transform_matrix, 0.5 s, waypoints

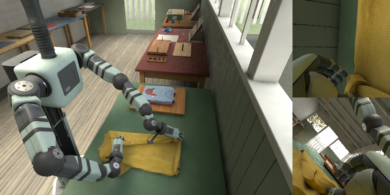R 370 -69 840, -12 71 -69, -13 68 72, 20, tips 13 23 104, 18 56 105, 3 56 105, -11 56 102. L 673 34 840, 23 52 -82, -97 20 -15, 31, tips 13 -18 104, 18 -61 105, 3 -61 105, -10 -61 102. Base. Camera 676 -679 1610, -19 80 -58, 98 22 -2
right matrix: -0.984 -0.135 -0.120 0.370 -0.180 0.680 0.711 -0.069 -0.014 0.721 -0.693 0.840; gripper: 0.020; thumb: 0.013 0.023 0.104; index: 0.018 0.056 0.105; middle: 0.003 0.056 0.105; ring: -0.011 0.056 0.102
left matrix: -0.090 -0.968 0.234 0.673 -0.827 0.203 0.524 0.034 -0.554 -0.147 -0.819 0.840; gripper: 0.031; thumb: 0.013 -0.018 0.104; index: 0.018 -0.061 0.105; middle: 0.003 -0.061 0.105; ring: -0.010 -0.061 0.102
base: 0.000 0.000 0.000

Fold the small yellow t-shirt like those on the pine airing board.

right matrix: -0.993 -0.094 -0.074 0.374 -0.120 0.775 0.620 -0.118 -0.001 0.625 -0.781 0.862; index: 0.018 0.057 0.105
left matrix: -0.175 -0.947 0.268 0.654 -0.865 0.278 0.418 0.010 -0.471 -0.158 -0.868 0.850; thumb: 0.013 -0.017 0.105; index: 0.018 -0.061 0.106; middle: 0.003 -0.060 0.105; ring: -0.011 -0.061 0.103
